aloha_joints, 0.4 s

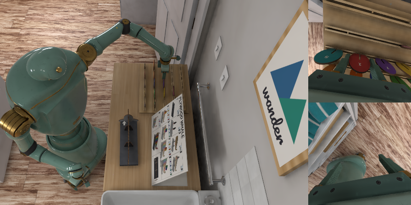R joints -4 5 -8 107 39 -112 45, 320 -221 610, 0 0 -100, 0 -100 0, 110. L joints 71 88 -74 89 116 -91 60, 402 579 859, 0 0 -100, 53 -85 0, 57. Torso joints 269. Base. Camera 842 -410 2200, -24 48 -85, 85 52 5
[1.231, 1.542, -1.288, 1.555, 2.024, -1.583, 1.044, 0.52, -0.074, 0.081, -0.136, 1.864, 0.677, -1.950, 0.789, 1.00, 0.269, 0.000, 0.000, 0.000]

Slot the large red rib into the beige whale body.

[1.305, 1.569, -1.194, 1.583, 2.135, -1.809, 1.142, 0.45, -0.074, 0.081, -0.136, 1.864, 0.677, -1.950, 0.789, 1.00, 0.269, 0.000, 0.000, 0.000]
